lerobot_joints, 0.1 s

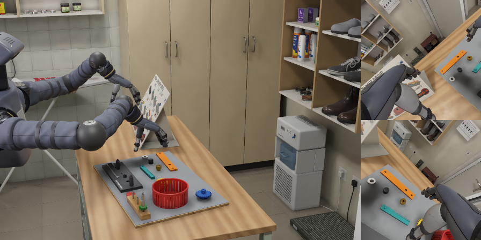R joints 92 27 -89 97 61 -70 58, 592 -22 144, 1 0 -100, 95 31 1, 96, tips 15 -12 123, 21 106 124, 4 106 125, -13 107 122, -28 104 102. L joints 80 55 -52 117 66 -99 52, 518 239 250, 0 0 -100, -100 0 0, 96, tips 15 12 123, 21 -106 124, 4 -106 125, -13 -107 122, -28 -104 102. Torso joints 675. Base. Camera 399 -1708 828, 18 93 -32, 98 -19 -1
{"right_j1.pos": 92.5, "right_j2.pos": 26.7, "right_j3.pos": -89.4, "right_j4.pos": 97.4, "right_j5.pos": 60.8, "right_j6.pos": -69.5, "right_j7.pos": 58.3, "right_grip.pos": 100, "right_thumb_x.pos": 15.0, "right_thumb_y.pos": -12.1, "right_thumb_z.pos": 123.1, "right_index_x.pos": 21.1, "right_index_y.pos": 105.7, "right_index_z.pos": 124.2, "right_middle_x.pos": 4.0, "right_middle_y.pos": 106.3, "right_middle_z.pos": 125.3, "right_ring_x.pos": -12.5, "right_ring_y.pos": 106.7, "right_ring_z.pos": 121.6, "right_little_x.pos": -28.2, "right_little_y.pos": 104.4, "right_little_z.pos": 102.2, "left_j1.pos": 79.8, "left_j2.pos": 54.6, "left_j3.pos": -51.8, "left_j4.pos": 117.2, "left_j5.pos": 66.1, "left_j6.pos": -98.6, "left_j7.pos": 51.9, "left_grip.pos": 100, "left_thumb_x.pos": 15.1, "left_thumb_y.pos": 12.0, "left_thumb_z.pos": 123.1, "left_index_x.pos": 21.1, "left_index_y.pos": -105.7, "left_index_z.pos": 124.2, "left_middle_x.pos": 4.0, "left_middle_y.pos": -106.2, "left_middle_z.pos": 125.3, "left_ring_x.pos": -12.5, "left_ring_y.pos": -106.9, "left_ring_z.pos": 121.5, "left_little_x.pos": -28.1, "left_little_y.pos": -104.4, "left_little_z.pos": 102.2, "t1.pos": 675.3, "forward.pos": 0.0, "left.pos": 0.0, "turn_left.pos": 0.0}

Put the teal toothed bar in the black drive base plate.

{"right_j1.pos": 92.5, "right_j2.pos": 26.5, "right_j3.pos": -89.3, "right_j4.pos": 97.2, "right_j5.pos": 61.4, "right_j6.pos": -70.5, "right_j7.pos": 58.9, "right_grip.pos": 100, "right_thumb_x.pos": 14.9, "right_thumb_y.pos": -12.0, "right_thumb_z.pos": 123.1, "right_index_x.pos": 21.1, "right_index_y.pos": 105.6, "right_index_z.pos": 124.2, "right_middle_x.pos": 3.9, "right_middle_y.pos": 106.3, "right_middle_z.pos": 125.3, "right_ring_x.pos": -12.6, "right_ring_y.pos": 106.7, "right_ring_z.pos": 121.6, "right_little_x.pos": -28.2, "right_little_y.pos": 104.3, "right_little_z.pos": 102.2, "left_j1.pos": 79.8, "left_j2.pos": 54.6, "left_j3.pos": -51.8, "left_j4.pos": 117.2, "left_j5.pos": 66.1, "left_j6.pos": -98.6, "left_j7.pos": 51.9, "left_grip.pos": 100, "left_thumb_x.pos": 15.1, "left_thumb_y.pos": 12.0, "left_thumb_z.pos": 123.1, "left_index_x.pos": 21.1, "left_index_y.pos": -105.7, "left_index_z.pos": 124.2, "left_middle_x.pos": 4.0, "left_middle_y.pos": -106.2, "left_middle_z.pos": 125.3, "left_ring_x.pos": -12.5, "left_ring_y.pos": -106.9, "left_ring_z.pos": 121.5, "left_little_x.pos": -28.1, "left_little_y.pos": -104.4, "left_little_z.pos": 102.2, "t1.pos": 675.3, "forward.pos": -0.2, "left.pos": 0.0, "turn_left.pos": 0.0}
